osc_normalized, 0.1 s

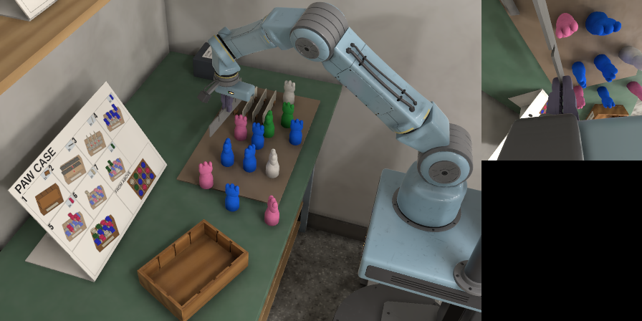R 639 -120 956, 0 0 -100, -99 13 0, 2. Base. Camera 202 998 1866, 24 -69 -68, -94 -34 1

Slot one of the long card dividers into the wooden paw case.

[-0.021, 0.147, -0.003, 0.000, -0.004, -0.026, 1.00, 0.000, 0.000, 0.000]
